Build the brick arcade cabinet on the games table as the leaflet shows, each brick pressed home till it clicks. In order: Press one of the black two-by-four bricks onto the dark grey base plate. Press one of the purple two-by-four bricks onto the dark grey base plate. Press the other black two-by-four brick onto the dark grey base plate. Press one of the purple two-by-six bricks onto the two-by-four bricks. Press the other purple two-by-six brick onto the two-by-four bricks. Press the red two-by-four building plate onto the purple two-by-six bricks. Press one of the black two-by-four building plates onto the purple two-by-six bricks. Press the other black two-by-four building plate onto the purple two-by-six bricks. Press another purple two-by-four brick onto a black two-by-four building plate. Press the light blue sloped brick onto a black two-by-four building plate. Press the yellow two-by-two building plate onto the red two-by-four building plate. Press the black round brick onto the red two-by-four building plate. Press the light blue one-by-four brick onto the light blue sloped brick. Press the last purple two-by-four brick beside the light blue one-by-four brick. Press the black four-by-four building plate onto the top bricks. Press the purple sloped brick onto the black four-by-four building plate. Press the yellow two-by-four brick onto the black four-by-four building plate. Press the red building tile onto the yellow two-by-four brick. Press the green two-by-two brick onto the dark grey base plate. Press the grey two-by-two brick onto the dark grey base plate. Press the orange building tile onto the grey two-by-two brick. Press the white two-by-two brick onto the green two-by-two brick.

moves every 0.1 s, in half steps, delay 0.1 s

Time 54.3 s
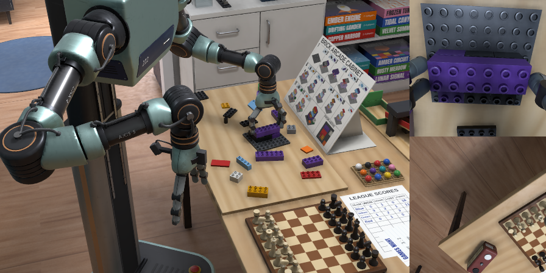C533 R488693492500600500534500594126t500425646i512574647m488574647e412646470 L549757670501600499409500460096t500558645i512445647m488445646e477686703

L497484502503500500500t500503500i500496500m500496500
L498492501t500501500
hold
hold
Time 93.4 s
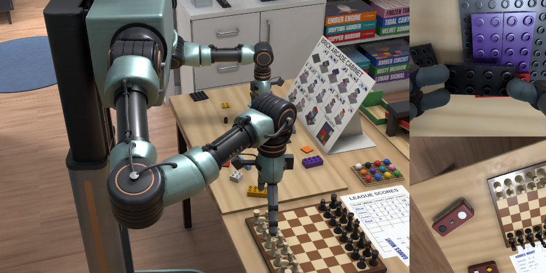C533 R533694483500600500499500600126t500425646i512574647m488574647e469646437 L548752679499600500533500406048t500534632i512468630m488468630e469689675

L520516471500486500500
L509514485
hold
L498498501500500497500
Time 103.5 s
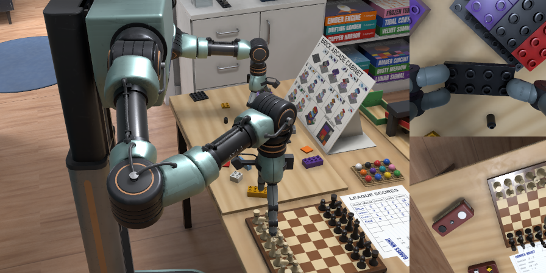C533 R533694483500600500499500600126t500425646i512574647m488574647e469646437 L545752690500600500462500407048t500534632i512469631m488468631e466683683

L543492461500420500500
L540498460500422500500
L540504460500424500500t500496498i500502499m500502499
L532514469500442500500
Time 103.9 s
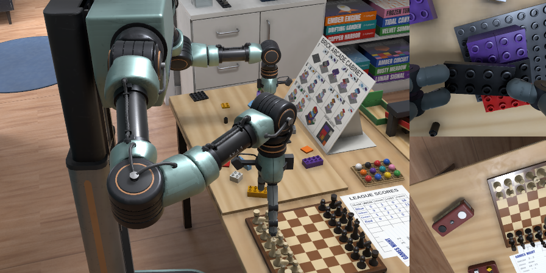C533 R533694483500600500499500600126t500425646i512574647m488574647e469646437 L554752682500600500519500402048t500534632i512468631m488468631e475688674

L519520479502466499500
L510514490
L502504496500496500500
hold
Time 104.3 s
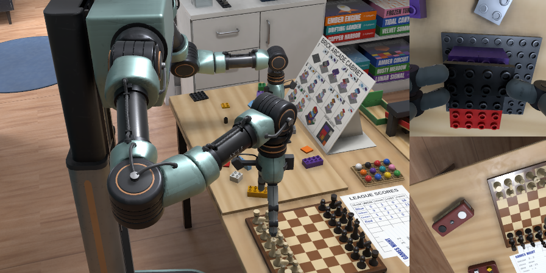C533 R533694483500600500499500600126t500425646i512574647m488574647e469646437 L557755679500600501534501406048t500533631i512468631m488468631e478690669

hold
L498506501502500499500
L498512501503498498500
L497512500
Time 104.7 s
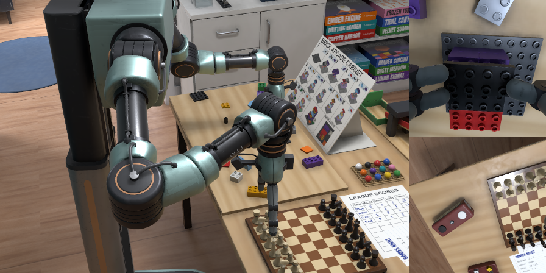C533 R533694483500600500499500600126t500425646i512574647m488574647e469646437 L557756679500600501534501406048t500533631i512468631m488468631e478690669

L497508500
L497506500
L497508500
L497512500
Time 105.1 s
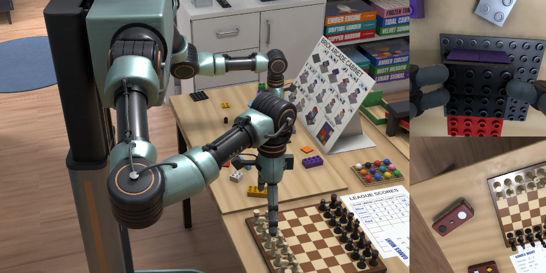C533 R533694483500600500499500600126t500425646i512574647m488574647e469646437 L557758679501600502535501406048t500533631i512468631m488468631e478691668

L497518500
L497528500
L497538502
L497536502502500503500t500498502i500504500m500504500
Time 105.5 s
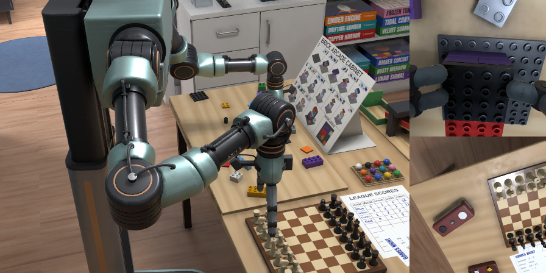C533 R532694483500600500499500600126t500425646i512574647m488574647e469646437 L557760679501600502534502406049t500533628i512467630m488467629e479691667

L496530501507500505500
L496530501507500505500
L497528502
L495512504498500501500
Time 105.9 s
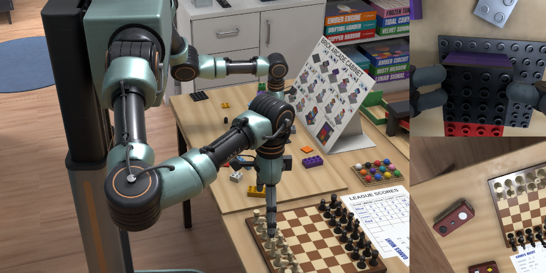C533 R532694483500600500499500600126t500425646i512574647m488574647e469647437 L557760679500600506534505406049t500533627i512466630m488466630e479692665

L495498504492500499500
L495496504
hold
hold
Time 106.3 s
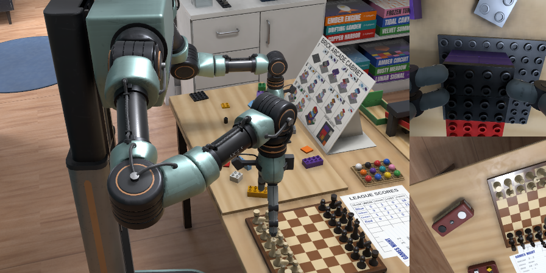C533 R533694483500600500499500600126t500425646i512574647m488574647e469646437 L557759679501600501534501406048t500534631i512468631m488468631e478691668

L497500500
Lt500497499i500502500
Lt500501504i500500503m500500503
Lt500516513i500484513m500484513
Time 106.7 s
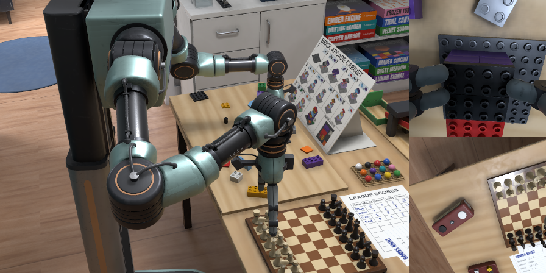C533 R533694483500600500499500600126t500425646i512574647m488574647e469646437 L557759679501600502534501406048t500533631i512468632m488468631e478691668

Lt500532516i500467516m500467516
Lt500538513i500462511m500462511
Li500475503
Lt500516499
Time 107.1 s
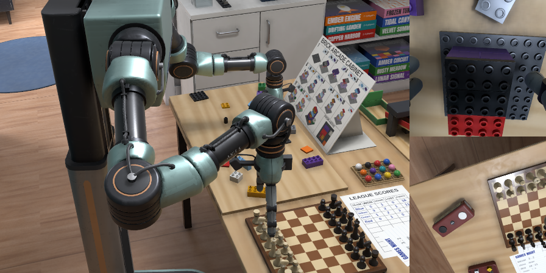C533 R532694483500600500499500600126t500425646i512574647m488574647e469646437 L556759679501600501534501406121t500567648i512429647m488429647e478691667

Lt500508498i500497500m500497500
Lm500499500
L496494501t500498499i500505500m500505500
L498486501t500489500i500512500m500512500
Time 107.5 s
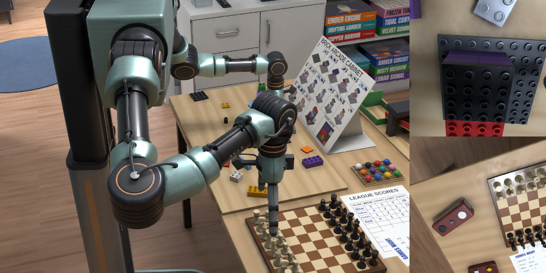C533 R532694483500600500499500600126t500425646i512574647m488574647e469646437 L556759679501600502534502406126t500573646i512427647m488428647e478691667

L500474500t500489500i500511500m500512500
L500456497t500490499i500510499m500511499
L504448489500506500500t500493499i500511499m500511499
L517452466500530500500t500494500i500511500m500511500
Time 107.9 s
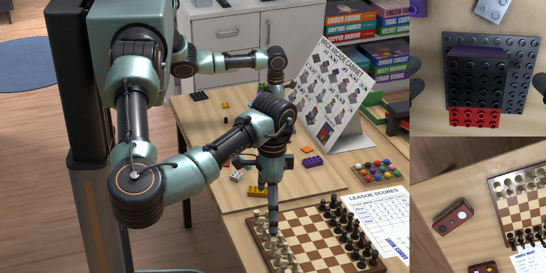C533 R533694483500600500499500600126t500425646i512574647m488574647e469646437 L557751678501600502533502406099t500560646i512443647m488443646e477690669

L531468442498554501500t500495500i500512500m500512500
L539488428498568501500t500494500i500506500m500506500
L543504422500570500500t500492500i500505500m500505500
L541516423501570502500t500491500i500504500m500503500
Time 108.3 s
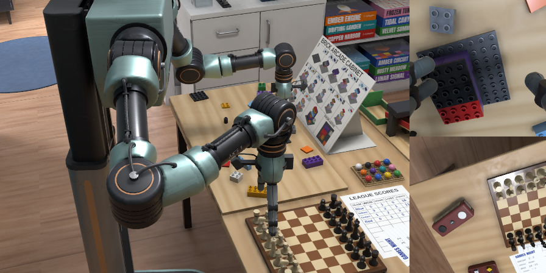C533 R533694483500600500499500600126t500425646i512574647m488574647e469646437 L565748664501600501489501401083t500553646i512452646m488453646e485693658

L540520425500570500500t500501500m500504500
L540520425498570501500t500493500i500511500m500510500
L538520426498568501500t500497500i500501500m500501500
L540520425500570500500i500501500m500501500
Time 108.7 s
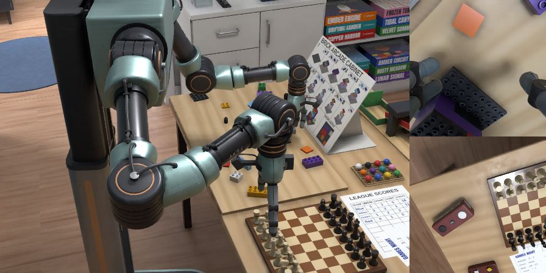C533 R533694483500600500499500600126t500425646i512574647m488574647e469646437 L574753648500600500442500418069t500546646i512460647m488460646e494693644

L539520428500568500500i500496500m500496500
L539518430500564500500m500497500
L532514441499556498500
L522512454499544498500
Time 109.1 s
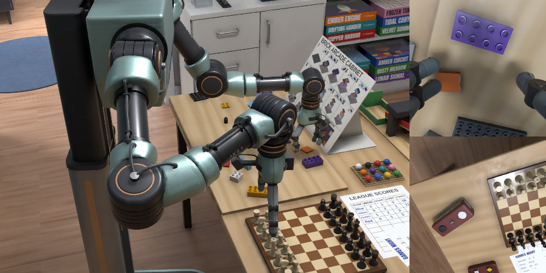C533 R533694483500600500499500600126t500425646i512574647m488574647e469646437 L582757634500600500412500453072t500546646i512456647m488456646e502690633

L515508468500530500500
L507502484500516500500
hold
hold
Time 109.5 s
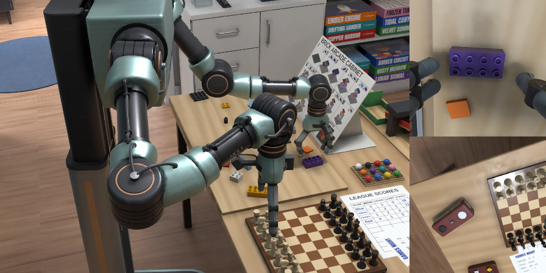C533 R533694483500600500499500600126t500425646i512574647m488574647e469646437 L584758629500600500406500466073t500546646i512456647m488456646e505688630

hold
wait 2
L497500502
hold
hold
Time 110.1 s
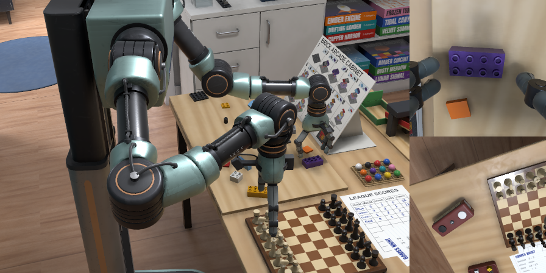C533 R533694483500600500499500600126t500425646i512574647m488574647e469646437 L584758629500600500406500466073t500546646i512456647m488456646e505688630

hold
L498518501
L501536502498502501500
L501538502
L501528502
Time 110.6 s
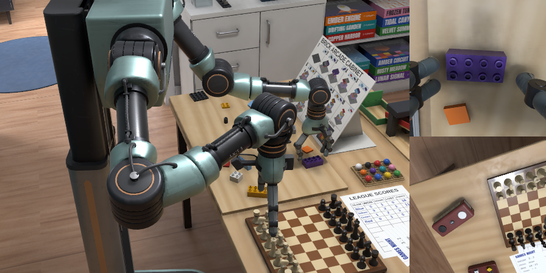C533 R533694483500600500499500600126t500425646i512574647m488574647e469646437 L584763629499600500406499467073t500546646i512456647m488456646e507687630

L497516502
hold
hold
hold
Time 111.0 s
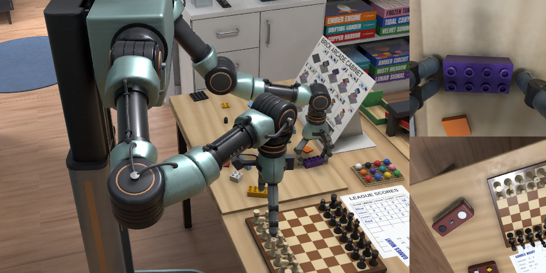C533 R533694483500600500499500600126t500425646i512574647m488574647e469646437 L584766629499600500406499467073t500546646i512456647m488456646e508686630

Lt500496500i500504500m500504500
Lt500495500i500505500m500505500
Li500505500m500505500
Lt500495500i500505500m500505500
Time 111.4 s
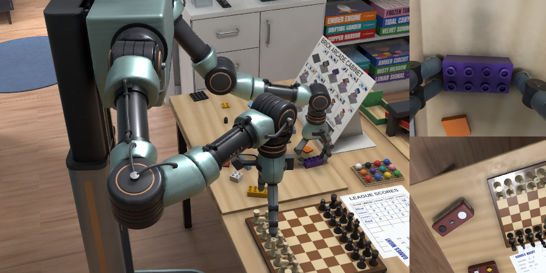C533 R533694483500600500499500600126t500425646i512574647m488574647e469646437 L584766629499600500406499467065t500542646i512460647m488460646e508687630

Lt500495500i500505500m500505500
Lt500495500i500505500m500505500
Lt500496499i500503500m500503500
Lt500486497i500510498m500510498
Lt500476494i500517497m500517497
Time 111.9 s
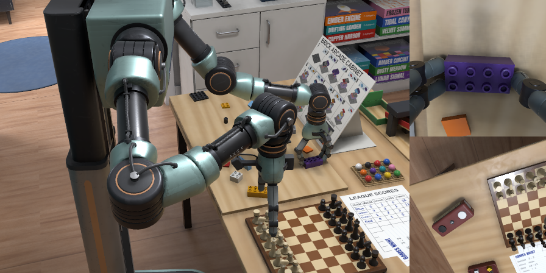C533 R533694483500600500499500600126t500425646i512574647m488574647e469646437 L584766630499600500406499467059t500539645i512463647m488463647e508687630

Lt500474493i500520496m500520496
L498496501t500473493i500521496m500521496
L497484502i500522496
L493472508500504500500
L486462524500520500500
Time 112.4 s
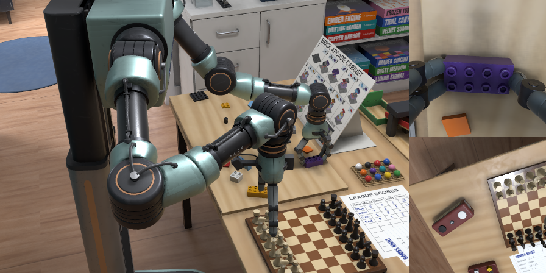C533 R533694483500600500499500600126t500425646i512574647m488574647e469646437 L584764630500600500406499467057t500538645i512463646m488463646e506687631

L475458543500540500500
L464460564499560498500
L456464576500572500500
L454470583500576500500
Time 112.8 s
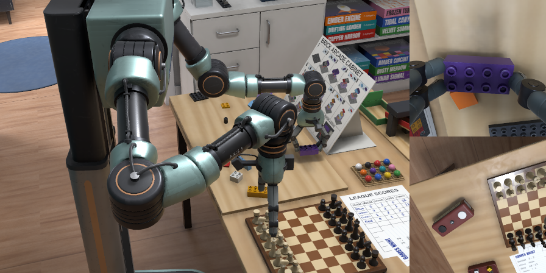C533 R533694483500600500499500600126t500425646i512574647m488574647e469646437 L579756639500600500400500499057t500538645i512463647m488463646e498692638

L455474582500576500500
L455476582498574501500
L454476583500576503500
L455476582500576500500
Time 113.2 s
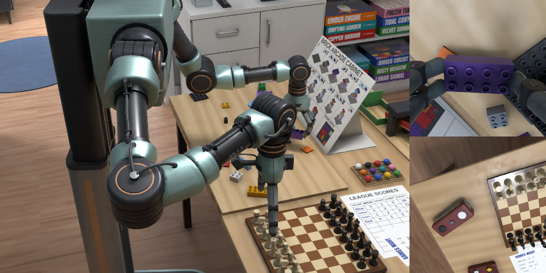C533 R533694483500600500499500600126t500425646i512574647m488574647e469646437 L569751657500600500414500552057t500538645i512463647m488463646e489693653

L454478583500576500500
L457484578500570500500
L461494570500562500500
L472506551500542500500
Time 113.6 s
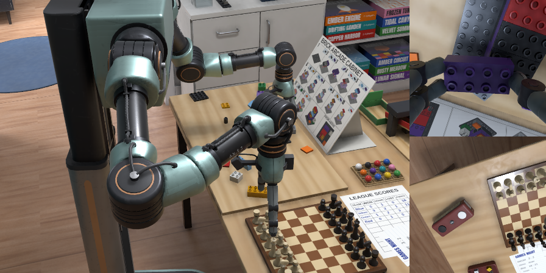C533 R533694483500600500499500600126t500425646i512574647m488574647e469646437 L560747673500600500452500588057t500538645i512463647m488463646e480690668

L479514535501524502500
L490512516
hold
hold
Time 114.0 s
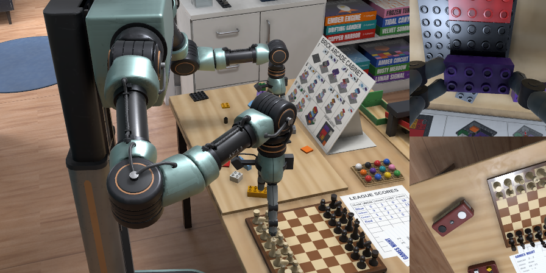C533 R533694483500600500499500600126t500425646i512574647m488574647e469646437 L557749679499600500467500594057t500538645i512463647m488463646e478689671

hold
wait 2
L499498498
hold
L499498498
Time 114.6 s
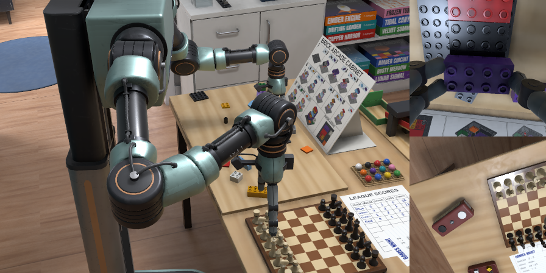C533 R533694483500600500499500600126t500425646i512574647m488574647e469646437 L557749679499600500466499594057t500538645i512463647m488463646e478689671

hold
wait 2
L498504501499500498500
L498510501496500498500
L498512501
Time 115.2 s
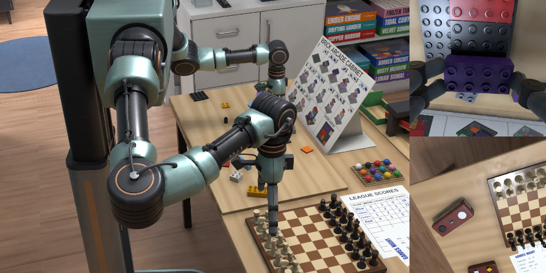C533 R533694483500600500499500600126t500425646i512574647m488574647e469646437 L557750679500600500466500594057t500538645i512463647m488463646e478689671

L498508501
L498506501
L497508500
L497512500
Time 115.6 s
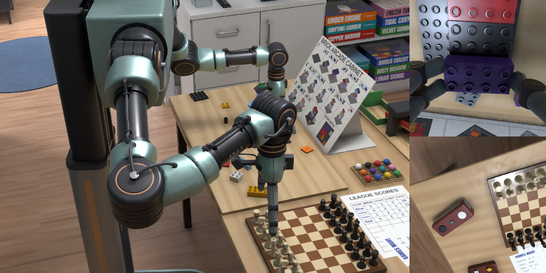C533 R533694483500600500499500600126t500425646i512574647m488574647e469646437 L557752679500600499466501594057t500538645i512463647m488463646e478689671

L497516500
L497524500
L497532500
L497532500
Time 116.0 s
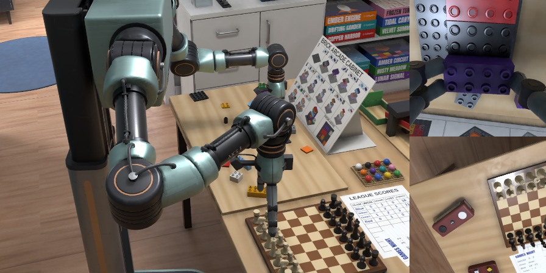C533 R532694483500600500499500600126t500425646i512574647m488574647e469646437 L557754679501600499466501594057t500538645i512463646m488463646e479690670

hold
L498512501
L496498501
L498496501
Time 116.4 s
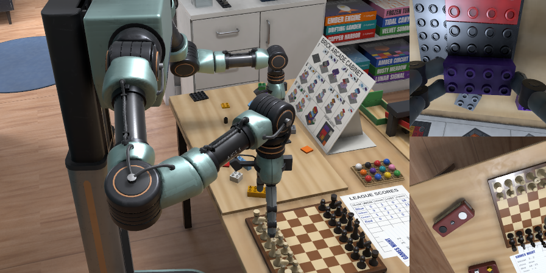C533 R532694483500600500499500600126t500425646i512574647m488574647e469646437 L557754679501600499466501594057t500538645i512464646m488464646e478690670

hold
L497498500
hold
hold
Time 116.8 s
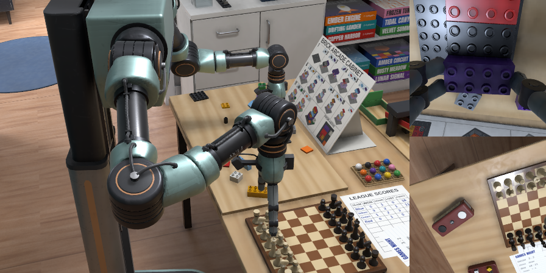C533 R533694483500600500499500600126t500425646i512574647m488574647e469646437 L557754679500600499466501594057t500538645i512464647m488463646e478690670

hold
L497496500t500486498i500511499m500511499
L497494500t500501500i500501500m500501500
L498494501t500502500i500499500m500499500
L498492501t500502500i500497500m500497500
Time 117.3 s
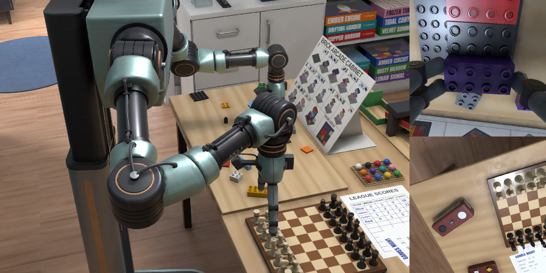C533 R533694483500600500499500600126t500425646i512574647m488574647e469646437 L557753679500600499466501594061t500541645i512462647m488462646e478689670

L498482501t500502500i500496500m500496500
L498468504t500505500i500494500m500494500
L493460523500498500500
L486460547
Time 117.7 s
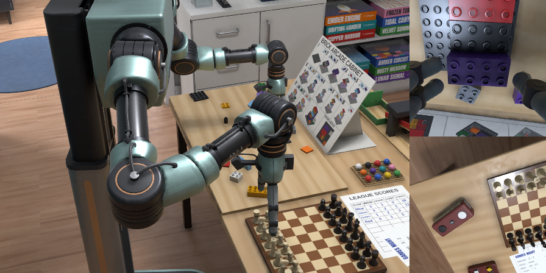C533 R533694483500600500499500600126t500425646i512574647m488574647e469646437 L557748681500600499466501594070t500545645i512457647m488457646e477688674

L476478573500496500500
L471500592500494500500
L470514603500494500500
L471520605500494500500
